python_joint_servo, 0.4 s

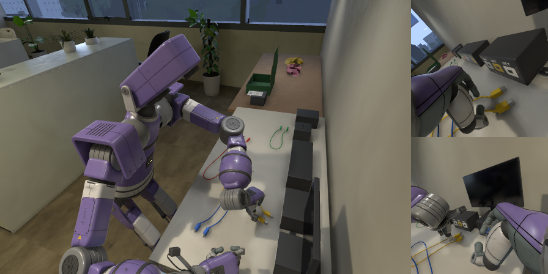R joints 28 51 4 100 111 -63 -7, 460 -241 140, -10 79 -60, 94 28 21, 9, tips 17 30 107, 18 64 108, 6 44 74, -10 40 67. L joints 103 -3 -105 74 58 -114 146, 505 7 42, 6 18 -98, -35 -92 -19, 9, tips 17 -30 107, 18 -64 108, 6 -44 74, -10 -40 66. Torso joints 445. Base. Camera 571 -613 817, -32 76 -57, 93 36 -6
right.servo_j([0.486, 0.891, 0.069, 1.741, 1.931, -1.092, -0.126])
right.gripper.move(0.009)
right.move_thumb(0.017, 0.030, 0.107)
right.move_index(0.018, 0.064, 0.108)
right.move_middle(0.006, 0.044, 0.074)
right.move_ring(-0.010, 0.040, 0.067)
left.servo_j([1.796, -0.057, -1.834, 1.283, 1.004, -1.996, 2.556])
left.gripper.move(0.009)
left.move_thumb(0.017, -0.030, 0.107)
left.move_index(0.018, -0.064, 0.108)
left.move_middle(0.006, -0.044, 0.074)
left.move_ring(-0.010, -0.040, 0.066)
torso.move(0.445)
base.move(0.000, 0.000, 0.000)

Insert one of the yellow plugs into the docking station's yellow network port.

right.move_index(0.017, 0.064, 0.108)
left.servo_j([1.768, -0.101, -1.870, 1.241, 0.958, -2.016, 2.616])
left.move_thumb(0.018, -0.030, 0.106)
left.move_middle(0.006, -0.044, 0.075)
